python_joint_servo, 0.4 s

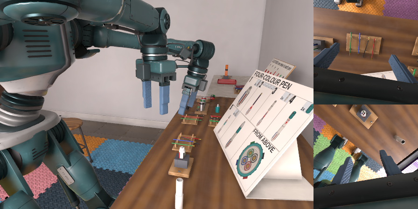R joints 98 12 -96 98 -83 85 -149, 401 22 210, 1 0 -100, 81 -59 0, 60. L joints 77 50 -82 93 -88 97 -143, 444 259 142, -23 -2 -97, 11 99 -5, 110. Torso joints 388. Base. Camera 569 -506 377, -29 92 -28, 96 30 -1
right.servo_j([1.707, 0.214, -1.672, 1.714, -1.455, 1.477, -2.599])
right.gripper.move(0.060)
left.servo_j([1.344, 0.870, -1.439, 1.628, -1.543, 1.694, -2.496])
left.gripper.move(0.110)
torso.move(0.388)
base.move(0.000, 0.000, 0.000)

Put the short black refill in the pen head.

left.servo_j([1.363, 0.853, -1.460, 1.618, -1.587, 1.726, -2.531])
